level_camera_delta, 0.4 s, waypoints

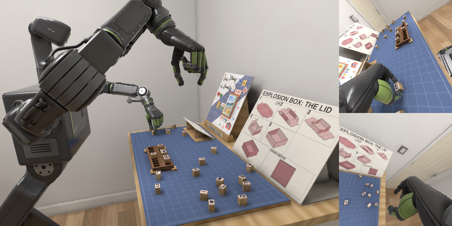R 51 80 623, -1 100 0, 96 1 -27, 21, tips 15 22 124, 16 72 125, 6 44 74, -10 40 66, -22 39 60. L -114 414 1217, 0 100 0, -57 0 82, 9, tips 15 -30 124, 16 -63 125, 6 -44 73, -10 -40 65, -21 -39 59. Base. Camera 456, -2 26 97, 100 7 0

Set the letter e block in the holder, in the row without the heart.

R500500500500500500499t500500500i500500500m500500500r500500500l500500500 L501457453500537500491t502480494i503518494m500500496r500500496l501499497
